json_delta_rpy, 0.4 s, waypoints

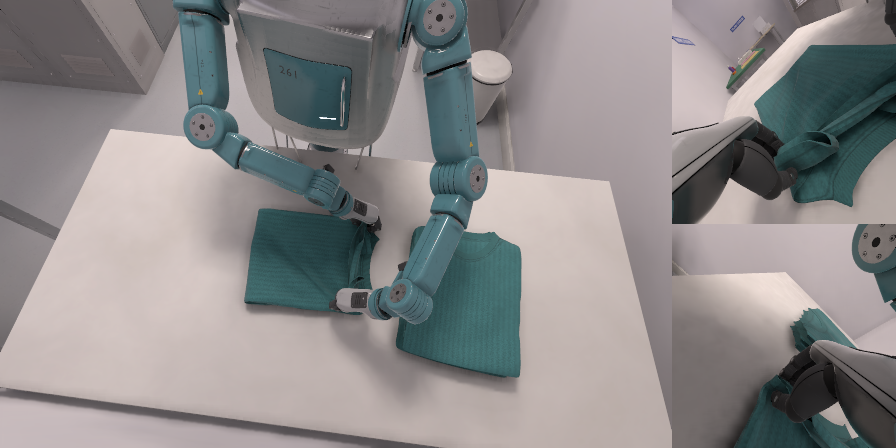R 306 199 28, 0 0 -100, -13 99 0, 7, tips 16 39 121, 21 59 123, 4 63 124. L 528 231 30, 0 0 -100, -19 98 0, 9, tips 16 -38 121, 21 -60 123, 4 -64 124. Base. Camera 672 225 860, -38 -11 -92, -29 96 1

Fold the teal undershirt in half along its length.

{"right": {"position": {"x": -0.3, "y": 0.6, "z": 0.1}, "grip": 0.15, "thumb": {"thumb_x": -0.7, "thumb_y": -7.4, "thumb_z": 2.4}, "index": {"index_x": 0.0, "index_y": 1.9, "index_z": 1.7}, "middle": {"middle_x": 0.0, "middle_y": -0.7, "middle_z": 1.4}}, "left": {"position": {"x": 0.2, "y": 0.8, "z": 0.2}, "grip": 0.17, "thumb": {"thumb_x": -0.6, "thumb_y": 7.0, "thumb_z": 3.3}, "index": {"index_x": 0.0, "index_y": -1.7, "index_z": 1.6}, "middle": {"middle_x": 0.0, "middle_y": 0.4, "middle_z": 0.1}}, "base": {"forward": -0.1, "left": 0.2, "turn_left": 0.0}}
